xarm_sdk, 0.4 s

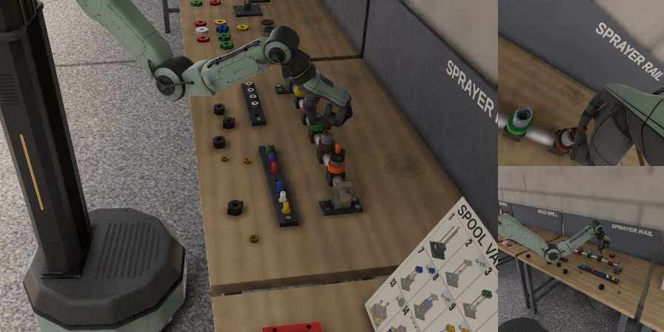R 732 -284 935, 0 0 -100, 100 -9 0, 1, tips 22 41 128, 25 68 130, 8 54 76, -14 51 67. Base. Camera 502 -1509 1685, 2 82 -58, 100 -3 -1
arm.set_servo_cartesian([732.2, -283.9, 934.8, 179.8, -0.1, 85.0])
arm.set_gripper_position(5)
arm.move_thumb(22.4, 41.4, 127.8)
arm.move_index(25.1, 68.2, 130.1)
arm.move_middle(8.0, 54.1, 76.0)
arm.move_ring(-13.6, 51.5, 67.0)
base.move(0.0, 0.0, 0.0)

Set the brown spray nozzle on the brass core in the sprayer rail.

arm.set_servo_cartesian([734.3, -284.3, 927.8, 176.7, 0.8, 84.9])
arm.set_gripper_position(0)
arm.move_thumb(22.8, 45.6, 126.0)
arm.move_index(25.6, 63.6, 128.5)
arm.move_middle(8.1, 53.3, 76.7)
arm.move_ring(-13.5, 50.6, 67.4)
base.move(0.1, 0.0, 0.0)
